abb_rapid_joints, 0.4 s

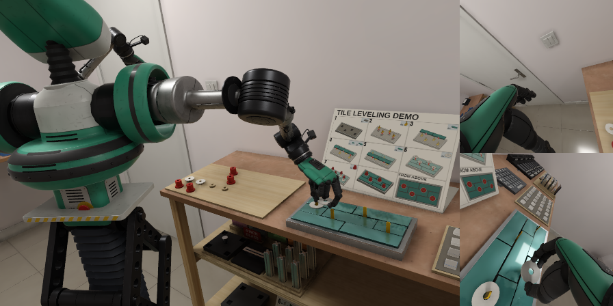R joints 83 116 -114 114 -131 84 -46, 146 -623 941, 0 -1 -100, -57 -82 1, 34, tips 15 18 124, 24 69 125, 6 65 125, -10 43 56, -22 42 51. L joints 86 19 -50 87 48 -106 47, 548 60 1295, 0 0 -100, -100 0 0, 96, tips 15 12 123, 21 -106 124, 4 -106 125, -13 -107 122, -28 -104 102. Torso joints 374. Base. Camera -705 -555 1412, 92 21 -33, 18 -97 -13
T_ROB_R: MoveAbsJ [82.9,116.3,-113.6,114.1,-130.7,84.3,-46.0], vmax, fine, tool0;
T_ROB_R: g_MoveTo 33.8;
T_ROB_R: Set_thumb [15.2,17.9,124.0];
T_ROB_R: Set_index [23.9,68.6,125.5];
T_ROB_R: Set_middle [6.0,64.9,124.5];
T_ROB_R: Set_ring [-9.9,43.2,55.9];
T_ROB_R: Set_little [-22.0,41.6,50.7];
T_ROB_L: MoveAbsJ [86.0,19.3,-49.9,87.2,47.7,-106.1,47.2], vmax, fine, tool0;
T_ROB_L: g_MoveTo 96.0;
T_ROB_L: Set_thumb [15.1,12.0,123.1];
T_ROB_L: Set_index [21.1,-105.7,124.2];
T_ROB_L: Set_middle [4.0,-106.2,125.3];
T_ROB_L: Set_ring [-12.5,-106.9,121.5];
T_ROB_L: Set_little [-28.1,-104.4,102.2];
Set_torso [374.1];
Set_base [0.0,0.0,0.0];

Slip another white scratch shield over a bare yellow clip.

T_ROB_R: MoveAbsJ [82.8,117.7,-116.5,111.9,-134.1,78.5,-49.2], vmax, fine, tool0;
T_ROB_R: g_MoveTo 18.8;
T_ROB_R: Set_thumb [17.2,26.9,123.0];
T_ROB_R: Set_index [22.9,61.5,123.7];
T_ROB_R: Set_middle [6.0,63.9,124.5];
T_ROB_R: Set_ring [-10.0,43.3,55.8];
T_ROB_R: Set_little [-21.1,40.8,51.1];
T_ROB_L: MoveAbsJ [85.9,19.4,-49.9,87.4,47.7,-106.1,47.3], vmax, fine, tool0;
Set_base [0.2,0.1,0.0];
